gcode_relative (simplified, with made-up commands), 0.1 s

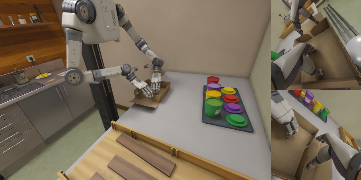R 347 -115 55, 8 -2 -100, 98 -19 8, 96, tips 15 -12 123, 21 106 124, 4 106 125, -13 107 121, -28 103 103. L 383 44 16, 1 0 -100, -1 100 0, 78, tips 16 0 125, 21 -92 125, 4 -93 124, -13 -94 121, -27 -94 107. Base. Camera 609 -816 512, -37 80 -48, 93 36 -13

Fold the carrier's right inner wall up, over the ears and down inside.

T1 G91 G1 X-4.0 Y-6.1 Z10.9 A-0.5 B-2.3 C0.8 S96.0
T2 G91 G1 X0.0 Y0.0 Z0.0 A0.0 B0.0 C0.0 S76.3
